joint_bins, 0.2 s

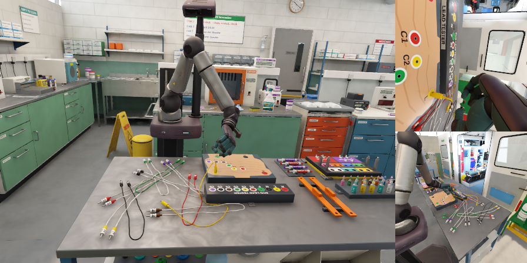R joints -33 34 22 115 86 -66 -103, 470 209 118, 34 -70 -63, 90 43 1, 11, tips 17 28 107, 17 66 108, 7 43 71, -10 41 62, -22 40 54. Torso joints 700. Base. Camera 1384 44 506, -95 8 -30, 7 100 5

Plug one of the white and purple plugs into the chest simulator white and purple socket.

150 102 130 153 105 177 120 30 128 128 128 128 128 128 128 127 129 128 128 128 128 128 127 128 128 128 128
